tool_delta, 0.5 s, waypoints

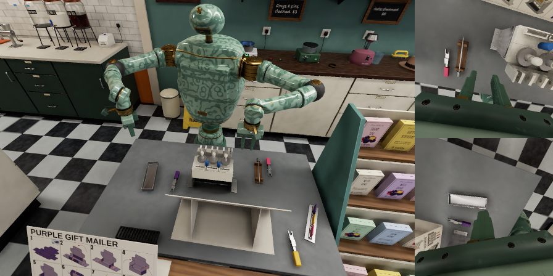R -358 613 737, 1 100 0, -39 0 92, 0. L 190 641 677, -1 100 0, -99 -1 14, 30. Base. Camera 858, 0 66 76, 100 -1 0

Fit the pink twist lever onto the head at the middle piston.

R500500500 L414376613500500501516 B500500500
